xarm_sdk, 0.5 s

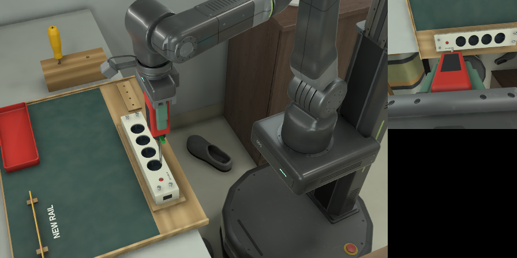R 539 40 242, 1 0 -100, -7 -100 0, 42. Camera 789 701 910, -32 -63 -71, -89 45 0
arm.set_servo_cartesian([538.6, 39.8, 242.0, -180.0, -0.3, -4.1])
arm.set_gripper_position(324)

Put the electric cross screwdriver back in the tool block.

arm.set_servo_cartesian([549.1, -114.5, 247.6, -180.0, -0.7, -3.4])
arm.set_gripper_position(245)
